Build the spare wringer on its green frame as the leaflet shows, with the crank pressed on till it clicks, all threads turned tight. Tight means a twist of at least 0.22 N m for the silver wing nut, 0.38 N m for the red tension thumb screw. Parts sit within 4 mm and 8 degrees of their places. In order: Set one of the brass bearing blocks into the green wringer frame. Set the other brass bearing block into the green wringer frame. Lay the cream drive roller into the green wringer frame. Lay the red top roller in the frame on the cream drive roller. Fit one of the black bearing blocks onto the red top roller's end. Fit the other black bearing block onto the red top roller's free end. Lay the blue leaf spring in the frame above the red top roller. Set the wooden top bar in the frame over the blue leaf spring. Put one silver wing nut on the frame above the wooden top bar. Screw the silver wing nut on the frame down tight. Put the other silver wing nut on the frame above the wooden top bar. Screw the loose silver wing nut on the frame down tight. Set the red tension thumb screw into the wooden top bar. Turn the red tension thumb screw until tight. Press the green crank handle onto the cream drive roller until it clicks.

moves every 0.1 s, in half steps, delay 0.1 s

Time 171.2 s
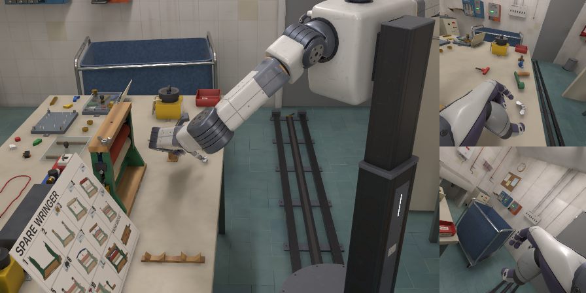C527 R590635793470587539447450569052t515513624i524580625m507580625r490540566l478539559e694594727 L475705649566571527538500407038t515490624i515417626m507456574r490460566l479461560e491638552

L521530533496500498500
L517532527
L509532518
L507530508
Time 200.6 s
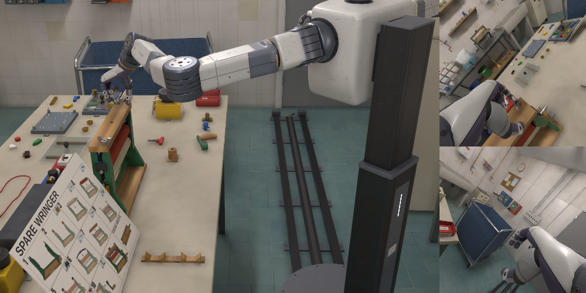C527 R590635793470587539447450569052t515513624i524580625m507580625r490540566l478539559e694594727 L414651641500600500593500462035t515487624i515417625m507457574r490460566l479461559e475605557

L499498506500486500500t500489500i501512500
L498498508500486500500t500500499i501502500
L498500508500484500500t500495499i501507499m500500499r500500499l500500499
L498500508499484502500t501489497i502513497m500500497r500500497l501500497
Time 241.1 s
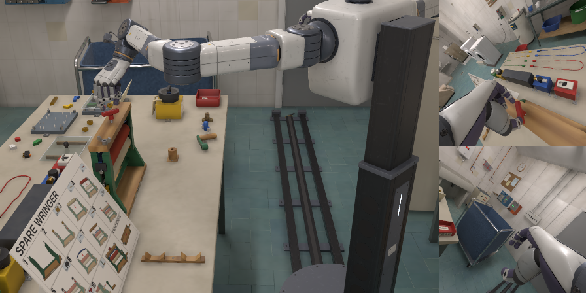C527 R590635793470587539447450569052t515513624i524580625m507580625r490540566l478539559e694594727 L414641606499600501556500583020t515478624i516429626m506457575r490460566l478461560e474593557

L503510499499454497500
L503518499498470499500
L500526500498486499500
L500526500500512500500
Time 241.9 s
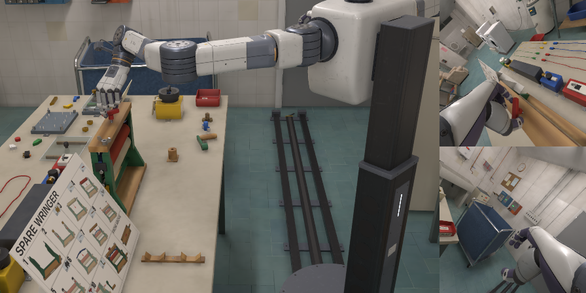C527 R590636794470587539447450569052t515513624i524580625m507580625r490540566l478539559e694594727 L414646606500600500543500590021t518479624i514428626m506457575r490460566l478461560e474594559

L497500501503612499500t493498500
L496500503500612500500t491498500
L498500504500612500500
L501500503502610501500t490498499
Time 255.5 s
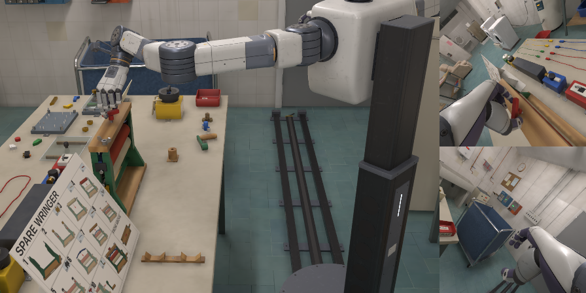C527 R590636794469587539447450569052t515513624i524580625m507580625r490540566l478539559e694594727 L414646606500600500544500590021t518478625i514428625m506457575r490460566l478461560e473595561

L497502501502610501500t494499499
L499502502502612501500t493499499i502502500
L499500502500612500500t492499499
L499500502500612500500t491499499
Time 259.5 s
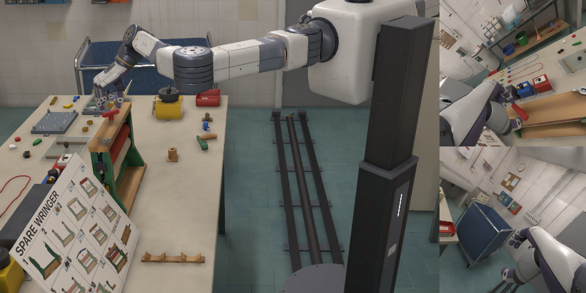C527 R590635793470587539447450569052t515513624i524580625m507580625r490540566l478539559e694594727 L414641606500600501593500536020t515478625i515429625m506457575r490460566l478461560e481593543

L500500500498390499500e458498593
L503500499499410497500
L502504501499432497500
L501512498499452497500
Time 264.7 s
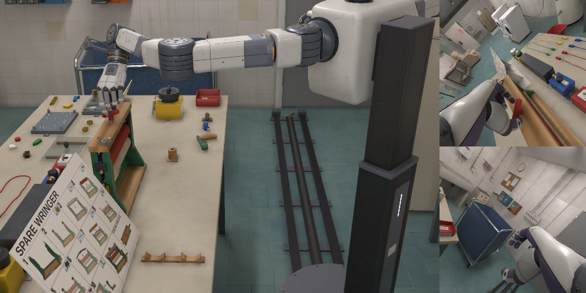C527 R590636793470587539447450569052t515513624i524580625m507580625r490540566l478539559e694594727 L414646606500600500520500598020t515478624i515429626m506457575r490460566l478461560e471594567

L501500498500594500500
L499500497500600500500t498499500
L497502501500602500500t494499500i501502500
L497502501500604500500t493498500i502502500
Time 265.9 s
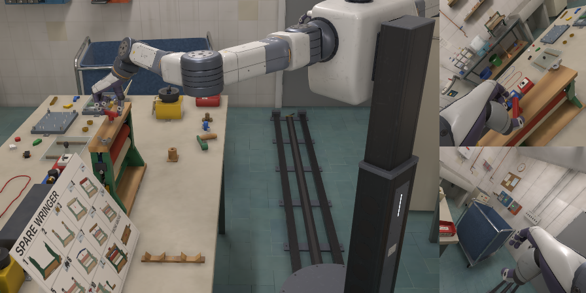C527 R590635793469587539447450569052t515513624i524580625m507580625r490540566l478539559e694594727 L414647606500600500597500476021t520478625i514427625m506457575r490460566l478461560e488593533

Lt485497498
L501500503500506500500t484496498i503505499
L501500503500508500500t483496498i503506499
L500500504500510500500t482496498
L500500504500512500500t481496497i504507499
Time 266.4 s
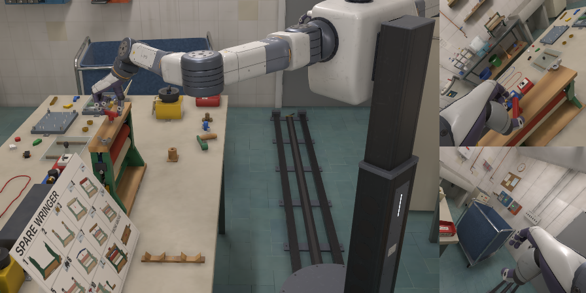C527 R590635793470587539447450569052t515513624i524580625m507580625r490540566l478539559e694594727 L414647606500600500597500475021t520479625i514427625m506457575r490460566l478461560e488593533

L500500504500512500500t480495497
Lt478495497
Li504508499
Lt476494496
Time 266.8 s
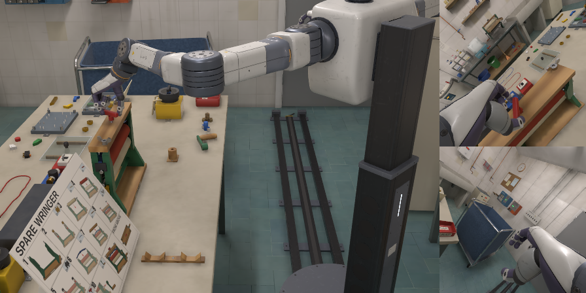C527 R590635793470587539447450569052t515513624i524580625m507580625r490540566l478539559e694594727 L414647606500600500596500473022t521479625i514427625m506457575r490460566l478461560e488593533

hold
Lt475497496i505505499
L500500504500500500500t474497496
L500498504500488500500t473497496
L501498503500478500500
L501496503500472500500t475497496i505504500
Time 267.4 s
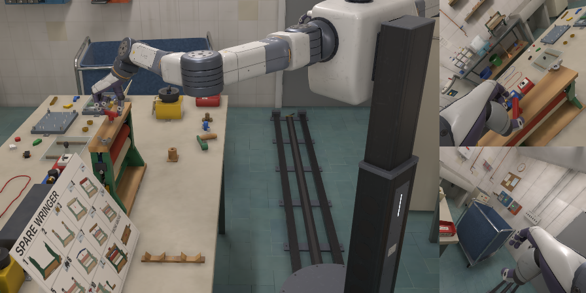C527 R590635793470587539447450569052t515513624i524580625m507580625r490540566l478539559e694594727 L414647606500600500597500477022t519479624i514427625m506457575r490460566l478461560e488593534

L500482500500468500500t477498496
L502464501499468502500
L510450514495476504500t483498497i503504500
L527448530493488505500t489496497i502504500
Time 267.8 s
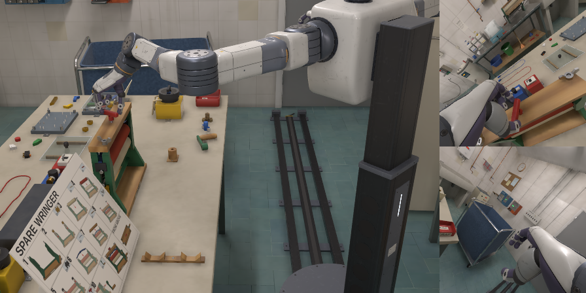C527 R590636794470587539447451569052t515513624i524580625m507580625r490540566l478539559e694594727 L414644607500600500600500504025t506482624i518426626m506457575r490460566l478461560e485593537

L543470552489508508500t513501502i498497500
L551490567487524511500t518502503i497496500
L554502573485532512500t516502503i496496500
L555502572485534512500t508501501
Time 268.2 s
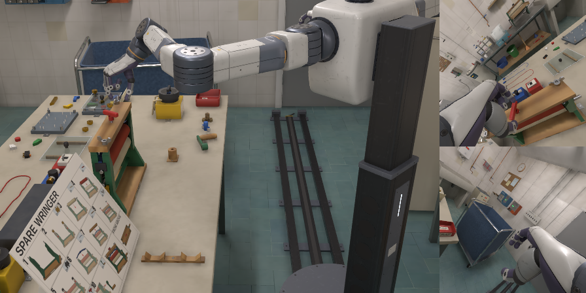C527 R590635793470587539447450569052t515513624i524580625m507580625r490540566l478539559e694594727 L421637616493600494600507501022t507480623i518428625m506457575r490460566l478461560e482593542

L558500571486534510500
L558500571486534510500e480500535
L555502572485534512500e479500541
L555502572485534512500e479500545
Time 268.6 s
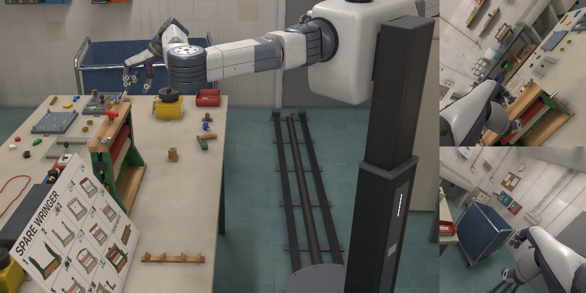C527 R590635793470587539447450569052t515513624i524580625m507580625r490540566l478539559e694594727 L431637629484598487597513480024t514481624i515426626m506457575r490460566l478461560e478594549

L557502573485534512500e479504550
L558500571487534511500e480502551
L558502571487534511500e481502553
L556502570485534512500e482502561
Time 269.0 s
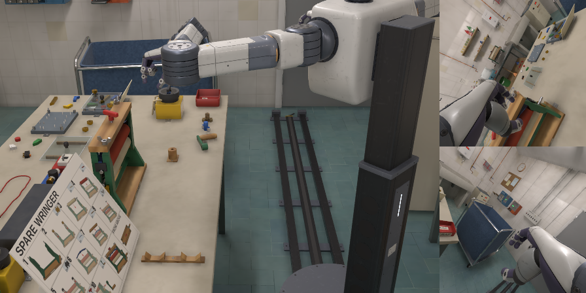C527 R590636793470587539447450569052t515513624i524580625m507580625r490540566l478539559e694594727 L444637645470593481586518452024t514481624i515426626m506457575r490460566l478461560e474595559

L556502570485534512500e484502566
L556502570486534510500e486502565
L556508570487534511500e489504564
L555516567486534513500e492504568
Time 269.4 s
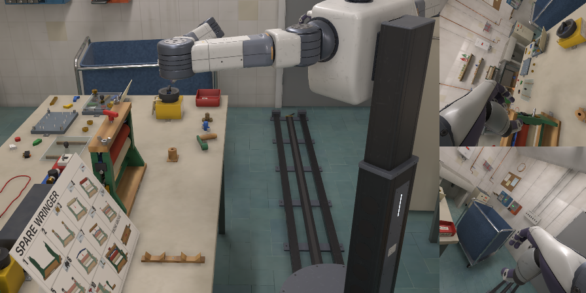C527 R590635793470587539447450569052t515513624i524580625m507580625r490540566l478539559e694594727 L453637658458589480572519433024t514481624i515426626m506457575r490460566l478461560e470595572

L553536566486532513500
L549558562487530511500
L542582553489526508500
L536598544490522506500
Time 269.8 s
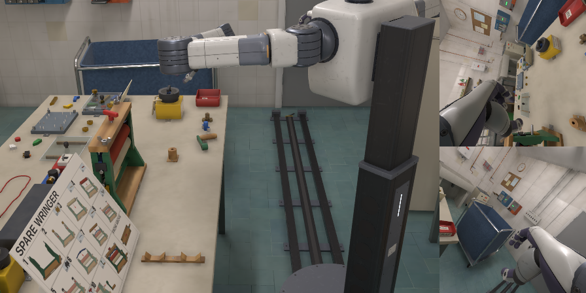C527 R590636793470587539447450569052t515513624i524580625m507580625r490540566l478539559e694594727 L464642672446582483553517417024t514481624i515426626m506457575r490460566l478461560e469598586

L531604536493518505500e507542547
L528604533495518506500
L528604533495518506500
L530608534493518505500
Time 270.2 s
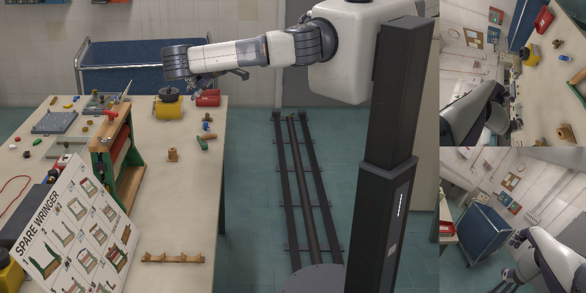C527 R590635793470587539447450569052t515513624i524580625m507580625r490540566l478539559e694594727 L472664683439578486537513408024t514481624i515426626m506457575r490460566l478461560e470607596

L529606535493518505500e521550547
L527606534493518505500e524548549
L526600532495516506500e526548545
L525596529495516506500e530548543
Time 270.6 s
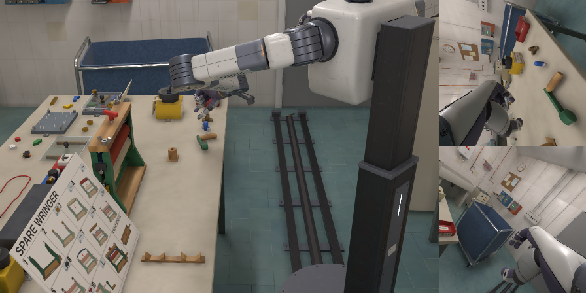C527 R590635793470587539447450569052t515513624i524580625m507580625r490540566l478539559e694594727 L477686690434575490525509403024t514481624i515426626m506457575r490460566l478461560e474618606

L521576525495512504500
L514552516496508503500
L507528508499506502500
L503510504
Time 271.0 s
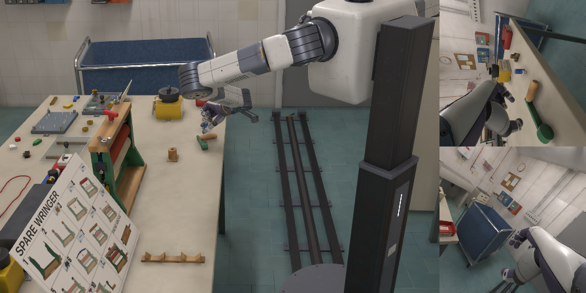C527 R590635793470587539447450569052t515513624i524580625m507580625r490540566l478539559e694594727 L481702695431572493516506402024t514481624i515426626m506457575r490460566l478461560e480626613

hold
hold
hold
hold
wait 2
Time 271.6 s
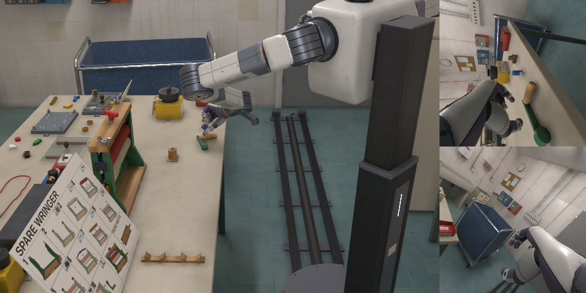C527 R590635793470587539447450569052t515513624i524580625m507580625r490540566l478539559e694594727 L482704696431572494514506401024t514481624i515426626m506457575r490460566l478461560e480627614

hold
L499500502
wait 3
L511512517
L520526535500498500500
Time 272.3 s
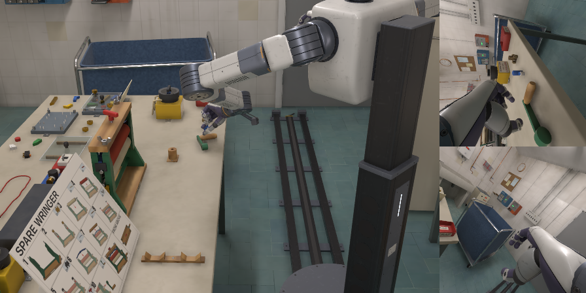C527 R590635793470587539447450569052t515513624i524580625m507580625r490540566l478539559e694594727 L482704696431572494514506401024t514481624i515426626m506457575r490460566l478461560e480627614

L524536540
L519538533e530524538
L512540520e525520526
L506534510
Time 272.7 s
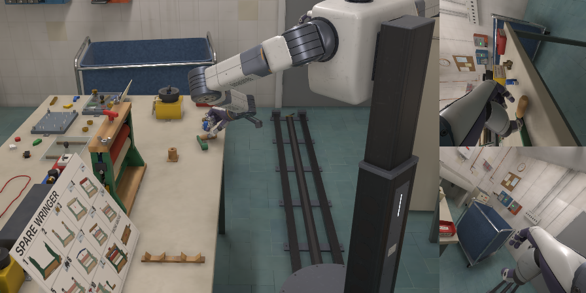C527 R590636794470587539447450569052t515513624i524580625m507580625r490540566l478539559e694594727 L486710703431572493515506401024t514481624i515426626m506457575r490460566l478461560e486632621

L501522503
hold
L500500500
hold
hold
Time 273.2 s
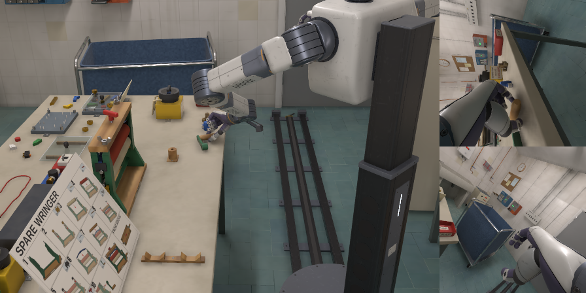C527 R590635793470587539447450569052t515513624i524580625m507580625r490540566l478539559e694594727 L486715704431572493515506401024t514481624i515426626m506457575r490460566l478461560e488635623

Lt501488500i500512500
hold
Lt500489500i500513500
Lt500491500
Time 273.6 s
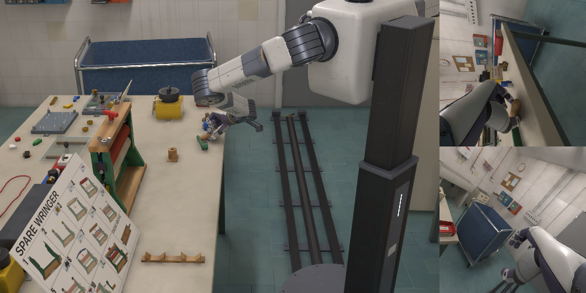C527 R590635793470587539447450569052t515513624i524580625m507580625r490540566l478539559e694594727 L486715704431572493515506401010t515471624i515436626m506457575r490460566l478461560e488635623

Lt500499499i500504498
Lt501494498i502509497m500500498r500500498l501500498
Lt501489496i502514495m500500497r500500497
Lt501486496r500500497l501500497
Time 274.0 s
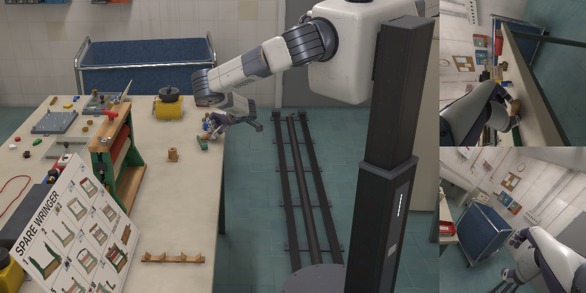C527 R590635793470587539447450569052t515513624i524580625m507580625r490540566l478539559e694594727 L486715704431572493515506401008t515471624i516438625m506457574r490460565l479461559e488635623

Lt501485496i502514496m500500497r500500497
Lm500500497r500500497l501500497
Lm500500497r500500497
Lm500500497r500500497l500500498
Lm500500497r500499497l500500498
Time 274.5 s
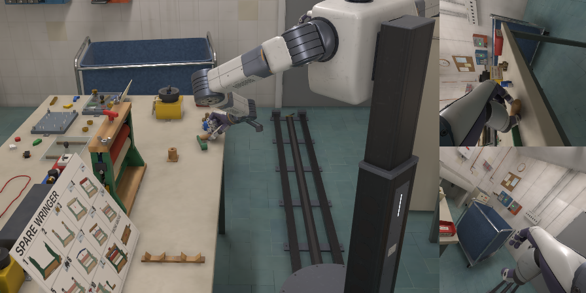C527 R590635793470587539447450569052t515513624i524580625m507580625r490540566l478539559e694594727 L486715704431572494515506401008t515471624i515439626m506456569r490460560l479461555e488635623

hold
L498494499503500490500m500500497r500499498l500499498
L496488500505500478500
L492482498507500470500m500500497r499499498
L490480497509500466500
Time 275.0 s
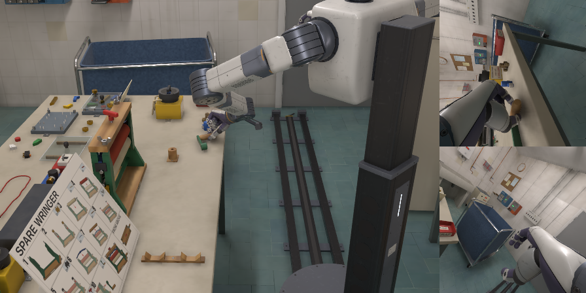C527 R590636793469587539447450569052t515513624i524580625m507580625r490540566l478539559e694594727 L486714704436577495516506401008t515471624i515439626m506456565r490459557l479460552e486633621

L490480497510500463500m500499498r500499499l500499499
L490482497510500463500e472472463
L490482497509500462500
L488484498509500462500r499499499l500499500
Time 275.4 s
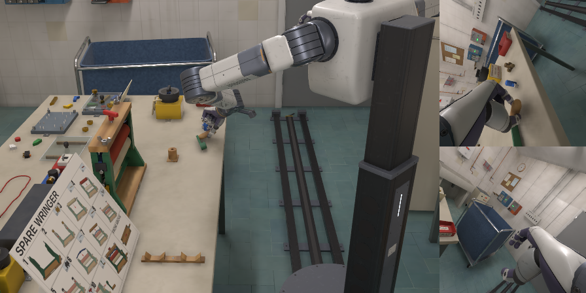C527 R590635793469587539447450569052t515513624i524580625m507580625r490540566l478539559e694594727 L485711704458591501518509402008t515470624i515439626m506455563r490458556l478459551e480628613

L486484497509500462500
L484486496510500464500
L485488494510500464500
L485490494509500462500
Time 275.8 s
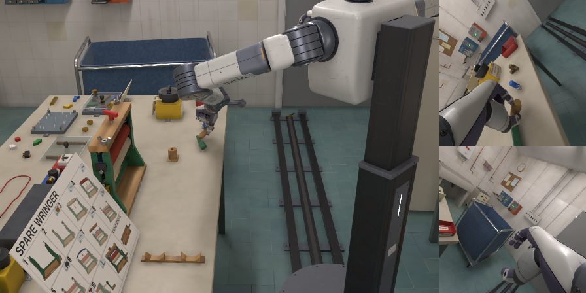C527 R590635793469587539447450569052t515513624i524580625m507580625r490540566l478539559e694594727 L484708704483598507520510403008t515470624i515439626m506455563r490457556l478458551e476624606

L484490496509500462500
L484492496509500462500
L486496497510500464500
L486496497509500466500
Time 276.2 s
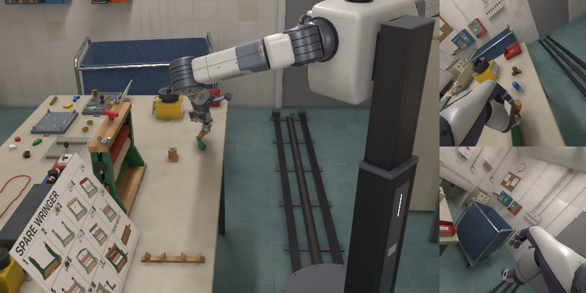C527 R590635793470587539447450569052t515513624i524580625m507580625r490540566l478539559e694594727 L482706703510599513523511403008t515470624i515439626m506455563r489457556l478458551e474617604

L481496497509500466500e506414584
L474494498509498466500t503485496
L480500494509500462500e515486541
L481502493509500462500e510520519
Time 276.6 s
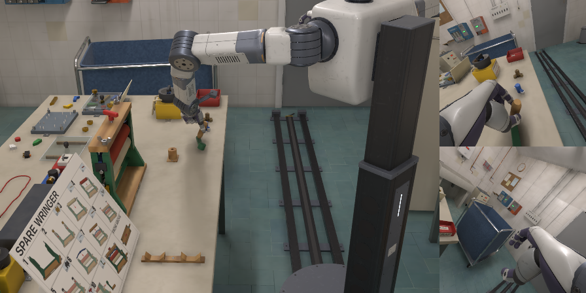C527 R590636793470587539447450569052t515513624i524580625m507580625r490540566l478539559e694594727 L479705703533592520526512404008t515470624i515439626m506455563r489457556l478458551e474603617

L482504491509500462500e509540509
L485506494508500463500e512550504
L487504495508500468500e510552498
L491504495507500474500e509550496
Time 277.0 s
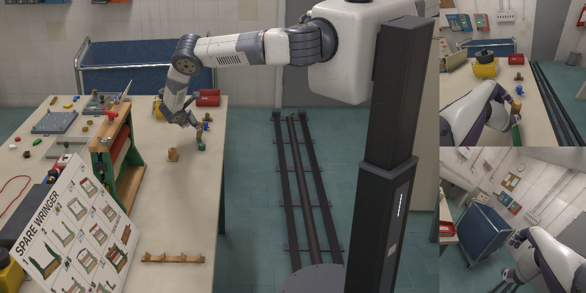C527 R590635793470587539447450569052t515513624i524580625m507580625r490540566l478539559e694594727 L475705702556579526529511405008t515470624i515438626m506455563r489457556l478458551e476609620

L495502497504500484500e505534494
hold
hold
L500500500
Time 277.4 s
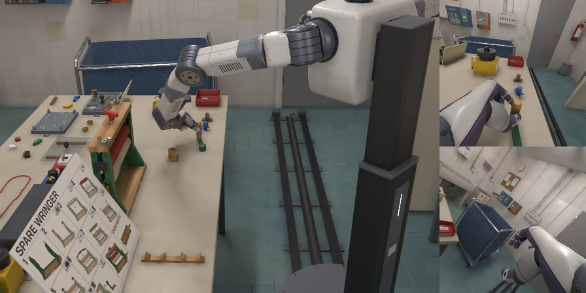C527 R590636793470587539447450569052t515513624i524580625m507580625r490540566l478539559e694594727 L474705701566570528530510405008t515470624i515438626m506455563r489457556l478458551e478616619

hold
Lt501491497i501509497
Lt500498499i500502499
Lt500502500i500499500
Lt500503500i500497500
Lt500506500i500492500m500500501r500500501l500500501
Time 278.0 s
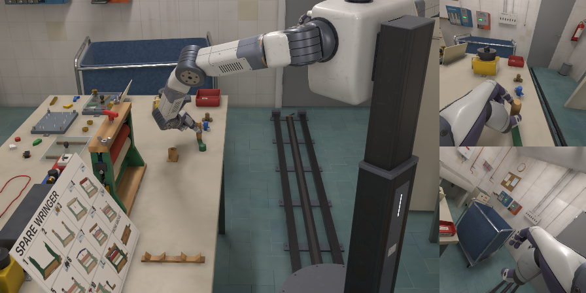C527 R590635793470587539447450569052t515513624i524580625m507580625r490540566l478539559e694594727 L474705701566570528530510405011t515472624i515437626m506455563r489457556l478458551e478616619

Lt500511500i500487499m500501505r500501504l501502503
Lt500507500i500491500m500501504r501503505l501503504
Li500496500m500501507r500502506l500501504
Lm500500506r500501503l500500503
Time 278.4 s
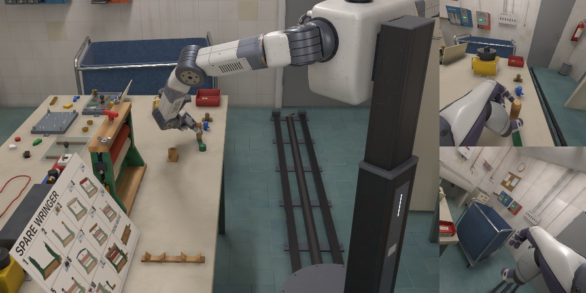C527 R590635793470587539447450569052t515513624i524580625m507580625r490540566l478539559e694594727 L474705701566570528530510405024t515481624i515426625m506456567r490459559l478460554e478616619

Lm500500506r500500502l500500503
Lr500500502
Lr500500502
Lr500500502l501500501
Lr500500502l501500501
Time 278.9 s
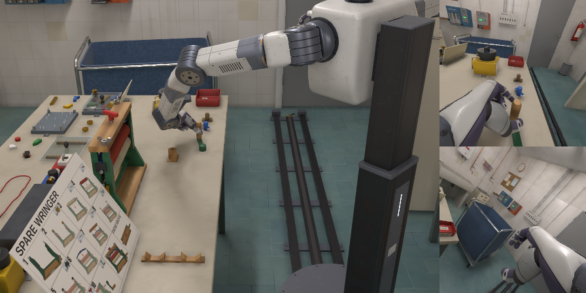C527 R590635793470587539447450569052t515513624i524580625m507580625r490540566l478539559e694594727 L474705701566570528530510405025t515481624i515425626m506457574r490460564l478461558e478616619

L500494500
L498472499l500500501e487480482
L493448492499498502500e474458459
L479428475499490511500e463430433
L467418456500484518500e462410408
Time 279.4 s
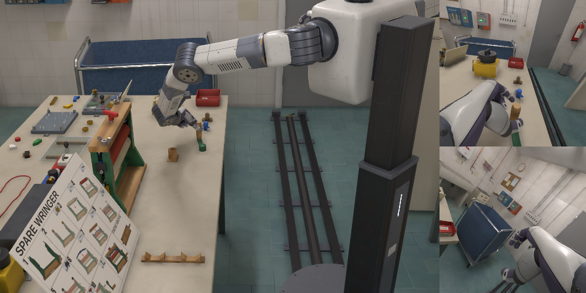C527 R590636794469587539447450569052t515513624i524580625m507580625r490540566l478539559e694594727 L474702701565570528530510405025t515481624i515425626m506457574r490460566l478461559e475612615

L455416438500478525500e467414390
L453422430499476529500e478428382
L451422429498476530500e491442374
L452426432496476529500e502456384
